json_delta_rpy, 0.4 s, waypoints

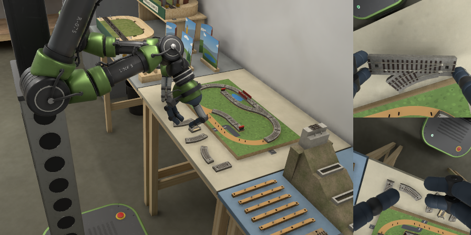R 261 -270 1047, 0 0 -100, -50 87 0, 28, tips 0 -23 129, 12 22 131, -12 22 131. L 399 163 908, 0 0 -100, 46 89 0, 105, tips 0 61 146, 12 -62 147, -12 -60 146. Base. Camera -168 -1045 1663, 38 74 -55, 90 -43 4

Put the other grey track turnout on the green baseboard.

{"right": {"position": {"x": 0.8, "y": -0.2, "z": -0.3}, "grip": 0.21, "thumb": {"thumb_x": 0.0, "thumb_y": 0.6, "thumb_z": -0.1}, "index": {"index_x": 0.0, "index_y": 0.1, "index_z": -0.1}, "middle": {"middle_x": 0.0, "middle_y": 0.1, "middle_z": -0.1}}, "left": {"position": {"x": 71.9, "y": -91.6, "z": 12.4}, "rotation": {"roll": 0.1, "pitch": -0.1, "yaw": 15.2}, "grip": 0.72, "thumb": {"thumb_x": 0.0, "thumb_y": -5.6, "thumb_z": 0.9}, "index": {"index_x": 0.0, "index_y": 4.4, "index_z": 0.8}, "middle": {"middle_x": 0.0, "middle_y": 4.3, "middle_z": 0.7}}, "base": {"forward": -0.1, "left": 0.0, "turn_left": 0.0}}
